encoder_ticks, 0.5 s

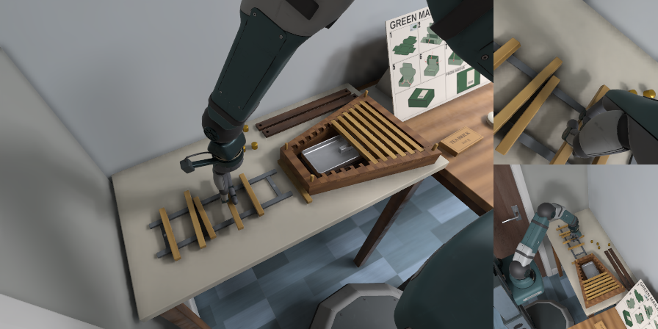R joints -28 51 98 27 39, 482 264 29, -55 14 -83, 82 -13 -56, 0, tips 30 62 108, 20 42 64, 5 41 113. Torso joints 686. Base. Camera 142 357 594, 58 -25 -78, -49 -87 -9
1726,2632,3169,2351,2493,0,30,62,108,20,42,64,5,41,113,686,0,0,2048

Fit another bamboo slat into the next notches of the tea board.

1788,2547,3256,2349,2427,0,23,63,107,20,42,64,5,41,113,686,0,0,2048
